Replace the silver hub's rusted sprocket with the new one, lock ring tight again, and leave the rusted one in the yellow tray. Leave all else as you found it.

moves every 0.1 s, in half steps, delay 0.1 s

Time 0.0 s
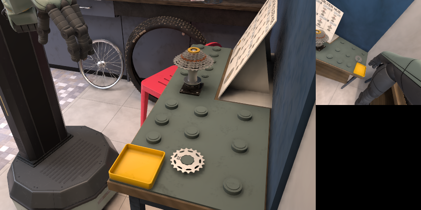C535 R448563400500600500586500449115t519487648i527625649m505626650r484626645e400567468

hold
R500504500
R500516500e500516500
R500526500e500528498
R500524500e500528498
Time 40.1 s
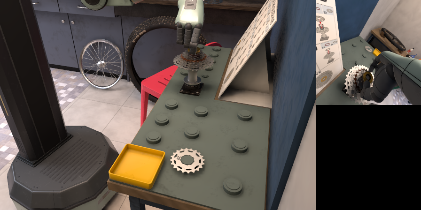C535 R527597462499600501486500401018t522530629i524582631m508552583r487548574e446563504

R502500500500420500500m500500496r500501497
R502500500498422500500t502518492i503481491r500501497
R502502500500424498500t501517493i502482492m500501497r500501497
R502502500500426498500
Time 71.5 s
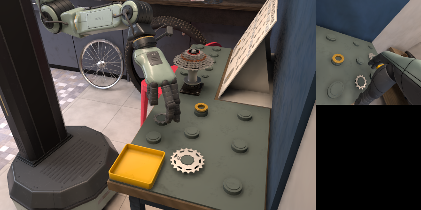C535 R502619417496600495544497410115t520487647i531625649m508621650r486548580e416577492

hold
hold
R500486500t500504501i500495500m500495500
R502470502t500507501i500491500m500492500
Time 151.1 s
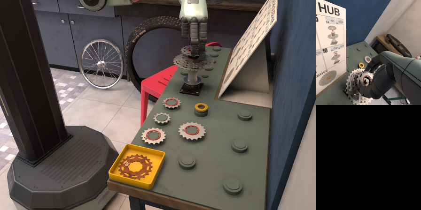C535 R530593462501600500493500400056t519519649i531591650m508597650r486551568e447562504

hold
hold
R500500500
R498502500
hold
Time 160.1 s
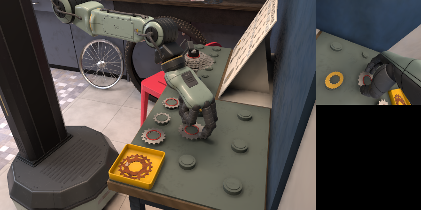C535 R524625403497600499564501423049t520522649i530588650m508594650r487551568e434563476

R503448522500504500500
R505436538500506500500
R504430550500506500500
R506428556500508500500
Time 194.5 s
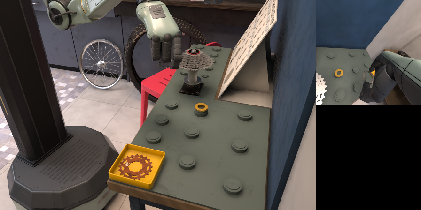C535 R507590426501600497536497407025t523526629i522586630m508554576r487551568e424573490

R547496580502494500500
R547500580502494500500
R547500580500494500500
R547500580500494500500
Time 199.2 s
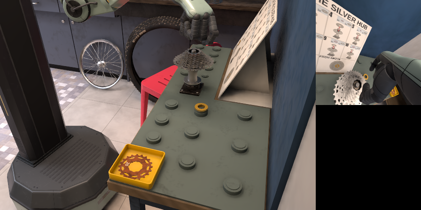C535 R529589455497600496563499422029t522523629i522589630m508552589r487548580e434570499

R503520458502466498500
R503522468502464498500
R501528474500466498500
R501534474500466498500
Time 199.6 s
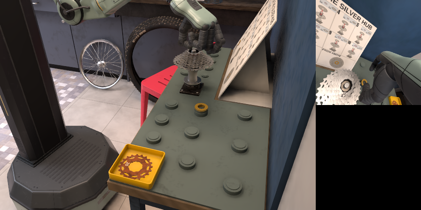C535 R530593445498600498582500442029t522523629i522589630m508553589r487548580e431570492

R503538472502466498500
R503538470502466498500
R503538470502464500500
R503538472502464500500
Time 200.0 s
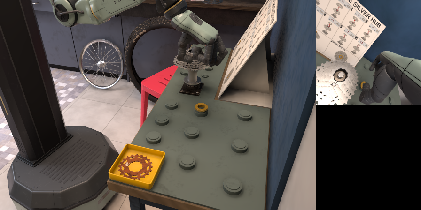C535 R530601439500600498594500466029t522523629i522589630m508553589r487548580e429570487

R503538472502466498500
R503540472502466498500
R503538472502464500500
R503536472500466500500
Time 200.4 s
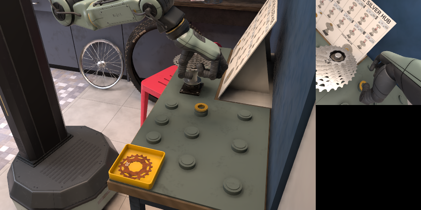C535 R531610433500600499600500493029t522523629i522589630m508553589r487548580e431566479

R501534476500470498500
R501532484502476498500
R500532490500486500500
R500532494
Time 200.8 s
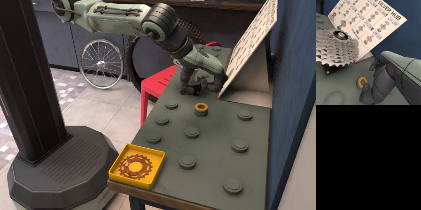C535 R532618428500600500599500517029t522523629i522589630m508553589r487548580e436560471

R500520496
hold
hold
hold
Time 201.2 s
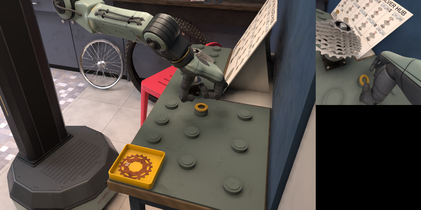C535 R532622427500600500598500519029t522523629i522589630m508553589r487548580e436558470

hold
hold
hold
R498510500
R498520502
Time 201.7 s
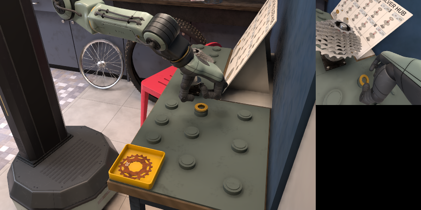C535 R532622427500600500598500519029t522523629i522589630m508553589r487548580e436558470

R500524500
R500526500
R500520500
R500514500
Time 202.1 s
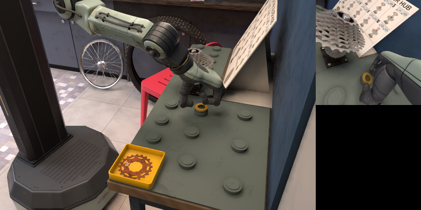C535 R531628427500600500598500519029t522523629i522589630m508553589r487548580e437558470

hold
hold
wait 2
Rt500503500i500497500
Rt500506500i500493500
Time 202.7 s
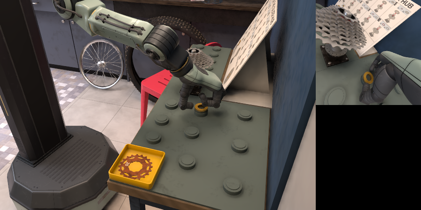C535 R531629427500600500598500519029t522523629i522589630m508553589r487548580e437558470

Rt500509500i501490500
Rt500504500i500495500
Rt500502500i500496500
Rt500499499i500497499
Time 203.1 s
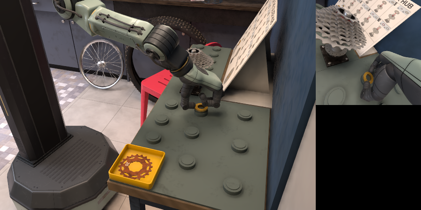C535 R531629427500600500598500519019t522529629i523582631m508553589r487548580e437558470

Rt501505498i502492497m500500497r500500497
Rt501512496i502488495m500500496r500500496
Rt501514495i502487494
Rt501516494i502485494m500500496r500500496
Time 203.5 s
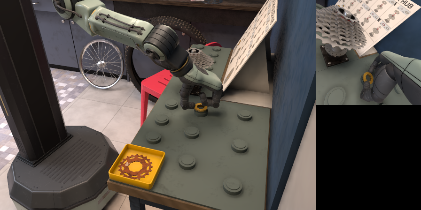C535 R531629427500600500598500519019t522528629i523581630m508553586r487548577e437558470

Rt502516494i503484494m500500496
Rm500500496r500500497
Rm500500496r500501497
R500496500
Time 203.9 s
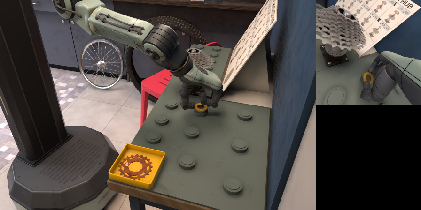C535 R531629427500600500598500519019t522529630i523581631m508553582r487548573e437558470

R500484500m500500496r500501497
R500468504500496500500
R498456510500488500500m500501497r500501497
R497448518502478500500
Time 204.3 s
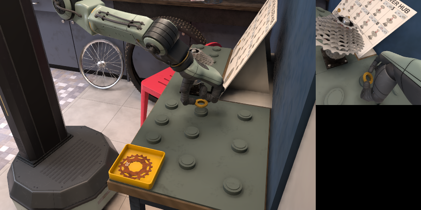C535 R531624428500600500598500521019t522529630i523581631m508553577r487550570e436558470

R497442524502470500500
R499440528500466500500r500502499
R499438530500462502500
R499438530502462502500
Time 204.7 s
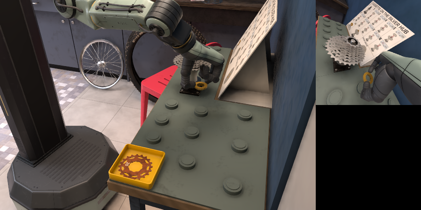C535 R531611433501600499590500543019t522529630i523581631m508554576r487551567e438557469

R499438530502464502500
R499440530502462500500
R497448532502462500500
R497456536500464502500
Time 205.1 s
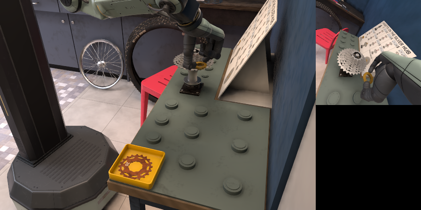C535 R530598440501600500574499567019t522529630i523581631m508554576r487552567e443552468

R497464546500464502500
R496472558502462502500
R496486564502462502500
R496496562500464502500
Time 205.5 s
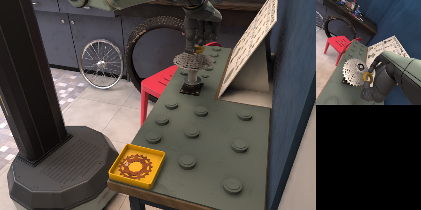C535 R529591451501600499552500585019t522529630i523581631m508554576r487552567e447549469

R494504556500466500500
R497512542502474500500
R497524524502488502500
R498524512
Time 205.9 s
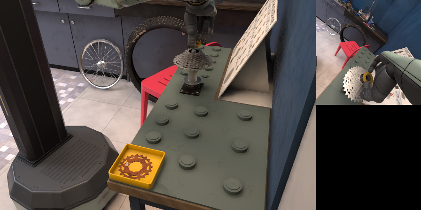C535 R528592461501600499532500595019t522529630i523581631m508554576r487552567e450549474

hold
hold
hold
hold
hold
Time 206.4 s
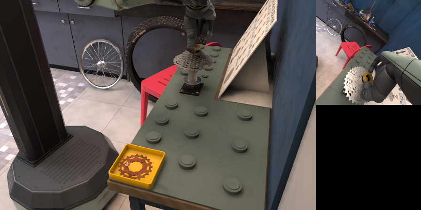C535 R528595462500600500532500595019t522529630i523581631m508554576r487552567e450550474

hold
R500502500
R500506502500500498500
R500508502
R500508500
hold
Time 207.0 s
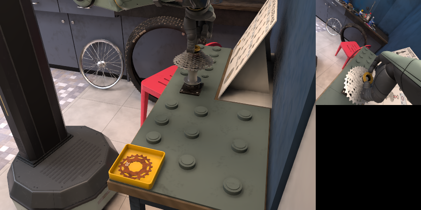C535 R528596463501600500532500595019t522529630i523581631m508554576r487552567e449551475

R500502500
R500502500
hold
R498500502
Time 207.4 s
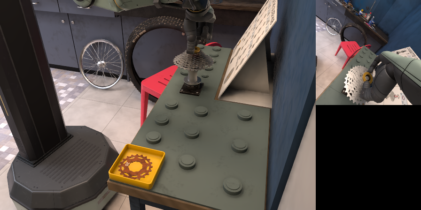C535 R528597462501600500532500595019t523529630i523580631m508554576r487552567e449551475

hold
R498502502
R498502500
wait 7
R500504500t502513495i501487494
R500504500502506502500t502511495i501488494
R500504500502532502500t502510496i501489495
R500504500500560502500t502509496i502490496
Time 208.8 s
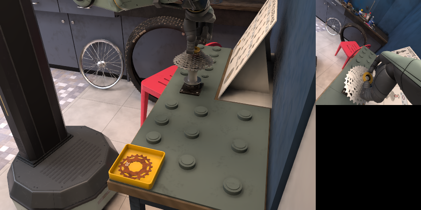C535 R528597462501600500534500594019t523529630i523581631m508554576r487552567e449551475

R500504500500574500500
R498504500500580498500
R498504500500582500500
R498504500500580500500
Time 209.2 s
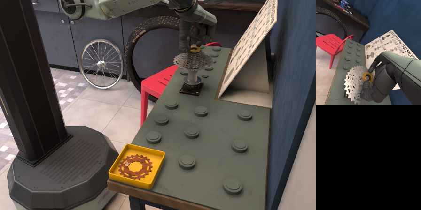C535 R528597462500600500577500564019t523529630i523581631m508554576r487552567e437563481

R498504502500578500500
R498502502500574500500
R500504502500574500500
R500504502498574500500
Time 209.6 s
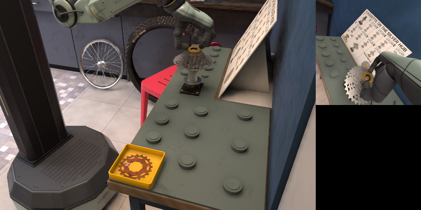C535 R528597462500600501599500510019t523529630i523581631m508554576r487552567e428571490

R500502502498572500500
R500504502500570500500
R500504504500570500500
R500504504498572502500
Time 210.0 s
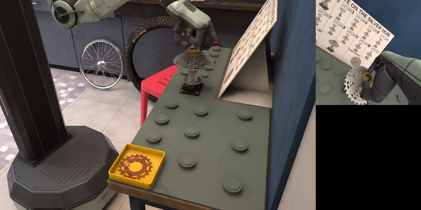C535 R528597462500600501590500456019t523529630i523581631m508554576r487552567e425574498

R500504504498574502500t501510496i501489495
R500504504500574502500
R500504502500578502500
R500504502500580502500t501511496i502487495
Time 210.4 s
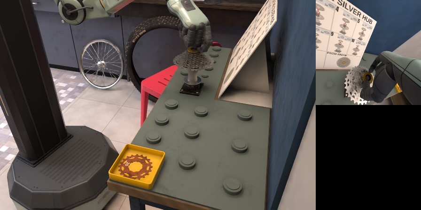C535 R528597462500600501552500415019t523529629i523581631m508554576r487552567e430572503

R502502504500582502500t501512495
R502502504500582502500i502486494
R502504502500580500500
R502502502500556502500
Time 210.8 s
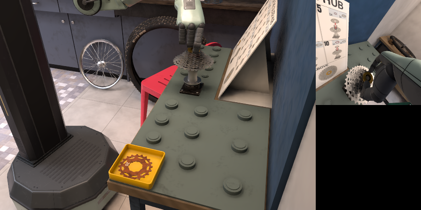C535 R528597462500600500492500400019t523529629i523581631m508554576r487552567e444564504

R502502502500522502500
hold
hold
Rt501508497i502491496
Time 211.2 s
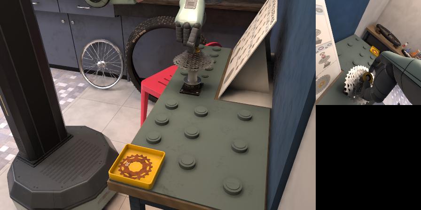C535 R527597462500600500468500405019t523529629i523581631m508554576r487552567e450559504

Rt500502499i500498499
Rt500499500i500501500
hold
Rt500498500i500501500
Rt500498500i500501500
Rt500496500i500504500
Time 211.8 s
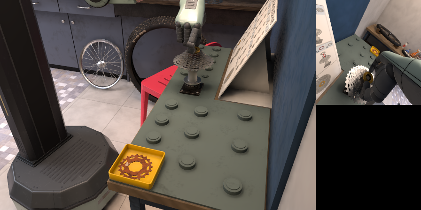C535 R528597462500600500468500405021t523528629i523582631m508554576r487552567e450559504

Rt500498500i499504500
Rm500500501r500500501
Rm500499506r500498505
R498500500500490500500t500501500m500500507r500499506
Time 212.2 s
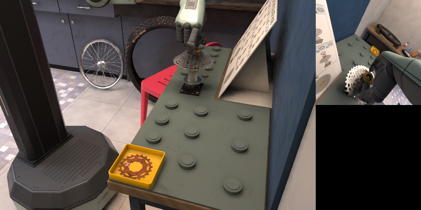C535 R528598462500600500468500405025t523526629i522586631m508554577r487552568e450559504

R500500500500460500500m500500507r500499506
R500500500500432500500i500499500m500500507r500499506
R498500498500420500500m500499506r500498505
R498500498500420498500r500498505
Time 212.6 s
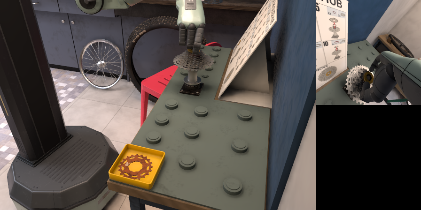C535 R528598462499600500504501400024t523526629i522586631m508553586r487550576e443565505

R498500498500422498500m500500502
R500500500500424498500
R500500500500426498500
R500500498500426498500
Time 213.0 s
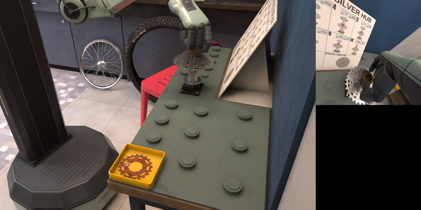C535 R528598462499600500560501420023t523527629i522586631m508553589r487548580e430572503

R500500498500428498500
R500500498500430498500
R500502498502430500500
R500502498502430500500
